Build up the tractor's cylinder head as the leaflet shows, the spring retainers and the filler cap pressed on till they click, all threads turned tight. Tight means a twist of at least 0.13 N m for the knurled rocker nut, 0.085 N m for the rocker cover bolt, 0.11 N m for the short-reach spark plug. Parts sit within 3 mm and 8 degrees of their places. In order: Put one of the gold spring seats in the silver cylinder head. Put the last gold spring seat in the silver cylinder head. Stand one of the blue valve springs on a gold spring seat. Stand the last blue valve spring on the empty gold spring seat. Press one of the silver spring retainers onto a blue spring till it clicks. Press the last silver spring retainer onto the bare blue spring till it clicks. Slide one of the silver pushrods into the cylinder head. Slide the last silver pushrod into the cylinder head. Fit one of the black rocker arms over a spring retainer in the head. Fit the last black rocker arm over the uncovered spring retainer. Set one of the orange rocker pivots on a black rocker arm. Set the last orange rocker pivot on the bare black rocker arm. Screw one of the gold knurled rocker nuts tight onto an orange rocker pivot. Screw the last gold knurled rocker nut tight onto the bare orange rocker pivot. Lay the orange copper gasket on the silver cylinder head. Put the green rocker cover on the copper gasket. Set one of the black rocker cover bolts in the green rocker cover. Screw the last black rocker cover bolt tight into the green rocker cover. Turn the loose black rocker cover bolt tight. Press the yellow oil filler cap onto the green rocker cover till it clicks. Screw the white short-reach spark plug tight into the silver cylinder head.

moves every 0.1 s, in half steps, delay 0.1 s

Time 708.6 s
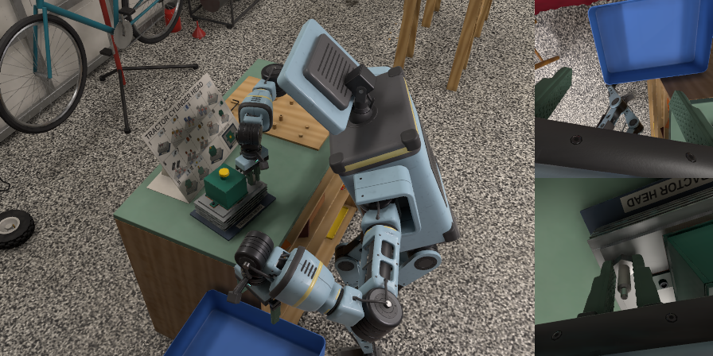C544 R478826579500600500421500439020e499771653 L486786431500600500435500576110e552764409

R497500501500610500500
R497500501500612500500
R499500502500612500500e502502501
R498500504500612500500
R498500504500612500500
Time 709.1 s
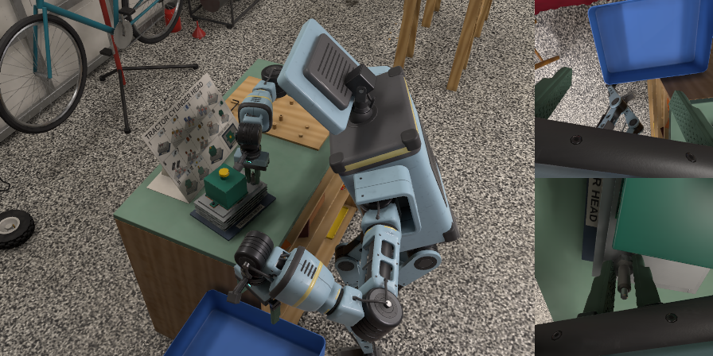C544 R478826579500600500407500536020e499772653 L486786431500600500435500576110e552764409

R498500504500612500500e501504503
R498500504500612500500
R500500504500612500500
R500500504500612500500
R501500503500612500500e501502503
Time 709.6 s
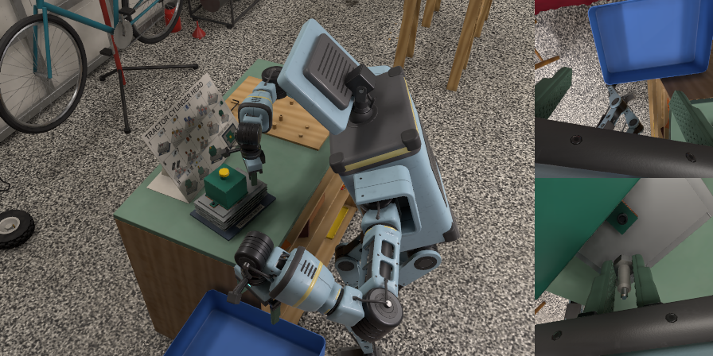C544 R477826579500600500494500600020e499774653 L486786431500600500435500576110e552764409

R501500503500610500500
R501500503500610500500
R501500503500612500500
R503500504500608500500e502504501
R501500503500588500500
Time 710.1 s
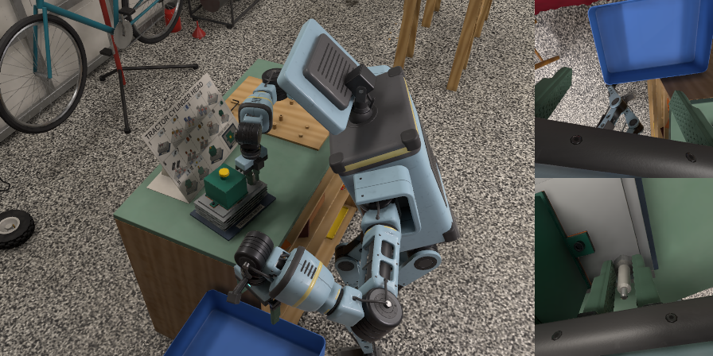C544 R477826579500600500576500565020e499776653 L486786431500600500435500576110e552764409

R502500501500564500500
R502500501500536500500
R502500501500514500500
hold
R502500501500502500504
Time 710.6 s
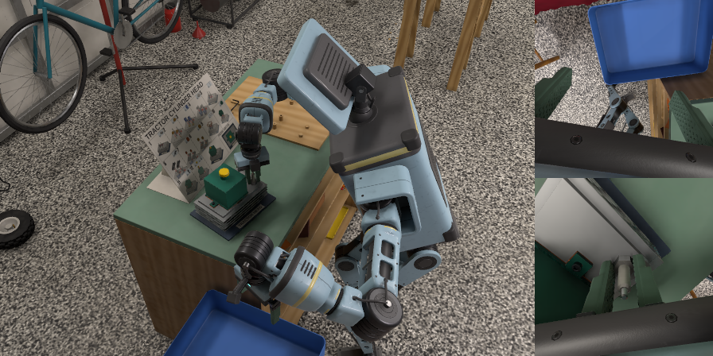C544 R478826579500600499595500532022e500776654 L486786431500600500435500576110e552764409

R502500501501502498510
R502500501501502498508
R500496500
R500476500
R500452500
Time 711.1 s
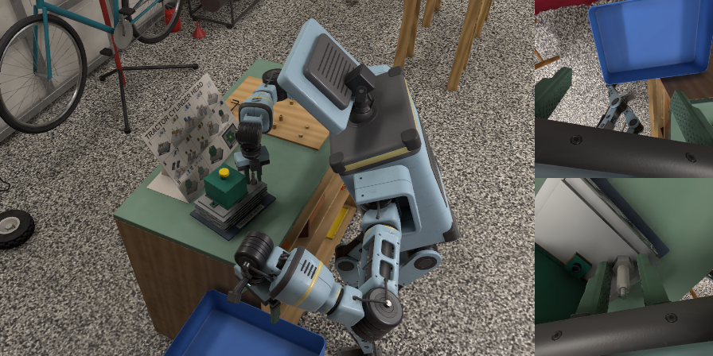C544 R478824579500600500595500531030e499776653 L486786431500600500435500576110e552764409

R500424500
R504402502500500500530e495444497
R517394506e501424507
R534400512e512404517
R552414520e524408529
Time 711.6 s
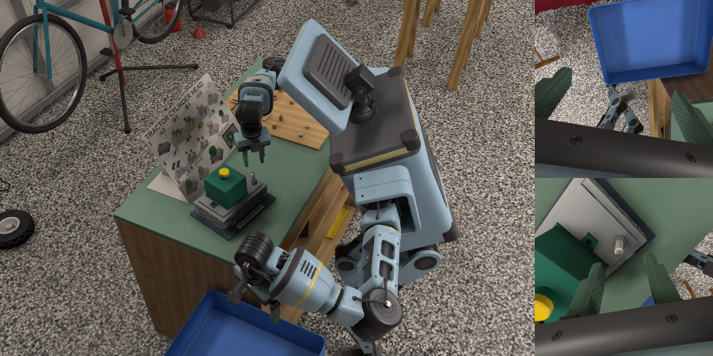C544 R480802580500600500595500531051e499764654 L486786431500600500435500576110e552764409

R565432526e530426534
R558458523500500500500e529444531
R543476518e521466521
R523488508e513486510
hold
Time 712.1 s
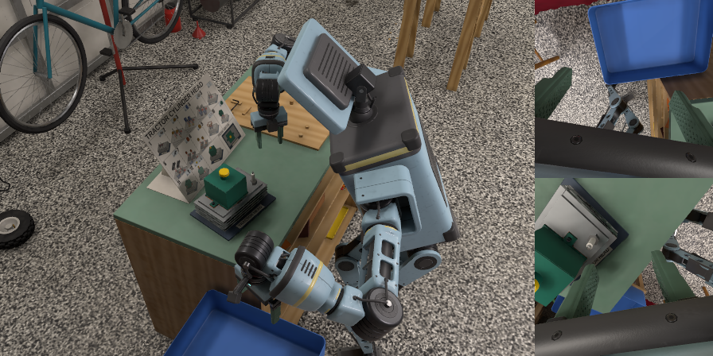C544 R494789586500600500595500531060e506745661 L486786431500600500435500576110e552764409

hold
hold
hold
R500500500
hold
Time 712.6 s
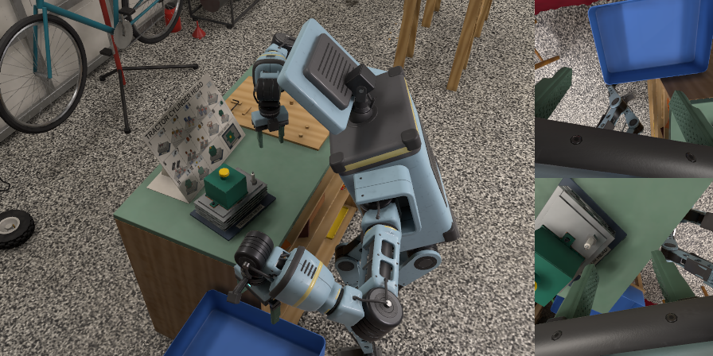C544 R494789586500600500595500531060e506745661 L486786431500600500435500576110e552764409

hold
hold
hold
hold
